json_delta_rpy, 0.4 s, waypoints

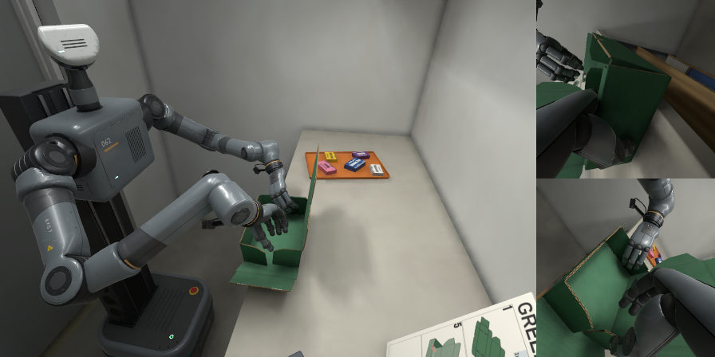R 620 -146 956, 37 0 -93, 4 100 2, 40, tips 17 18 123, 26 75 125, 6 75 124, -15 75 120. L 638 97 879, 61 -4 -79, 4 100 -2, 3, tips 16 -43 122, 25 -63 124, 6 -63 124, -14 -63 120. Base. Camera 729 -674 1483, -18 83 -53, 98 20 -3

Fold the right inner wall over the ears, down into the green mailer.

{"right": {"position": {"x": -16.3, "y": -78.1, "z": 51.2}, "rotation": {"roll": 14.3, "pitch": 0.0, "yaw": -6.4}, "grip": 0.43, "thumb": {"thumb_x": 0.1, "thumb_y": -0.2, "thumb_z": 0.0}, "index": {"index_x": 0.4, "index_y": 0.1, "index_z": 0.0}, "middle": {"middle_x": 0.0, "middle_y": -0.8, "middle_z": 0.1}, "ring": {"ring_x": 0.0, "ring_y": 0.1, "ring_z": 0.0}}, "left": {"position": {"x": -0.1, "y": -0.2, "z": -0.1}, "rotation": {"roll": -0.2, "pitch": -0.2, "yaw": 0.0}, "grip": 0.00, "thumb": {"thumb_x": 5.0, "thumb_y": -21.5, "thumb_z": -10.0}, "index": {"index_x": 0.0, "index_y": 10.0, "index_z": -3.0}, "middle": {"middle_x": 0.0, "middle_y": 7.0, "middle_z": -2.0}, "ring": {"ring_x": 0.0, "ring_y": 4.7, "ring_z": -1.7}}, "base": {"forward": -0.1, "left": 0.0, "turn_left": 0.0}}
